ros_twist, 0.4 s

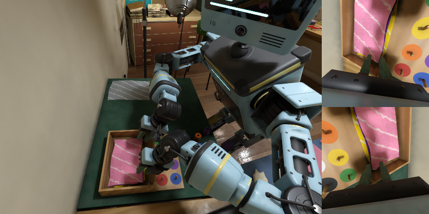R 559 119 61, 47 -8 -88, 87 -12 48, 24. L 580 262 61, 48 -7 -87, -87 13 -48, 24. Base. Camera 605 502 643, -21 -68 -70, -97 24 6

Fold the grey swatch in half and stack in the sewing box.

right_twist: {linear: {x: -0.031, y: 0.004, z: 0.095}, angular: {x: 0.06, y: 0.38, z: 0.00}}
right_gripper: {position: 0.033}
left_twist: {linear: {x: -0.029, y: 0.004, z: 0.093}, angular: {x: 0.06, y: 0.38, z: 0.00}}
left_gripper: {position: 0.033}
cmd_vel: {linear: {x: 0.000, y: 0.000}, angular: {z: 0.000}}
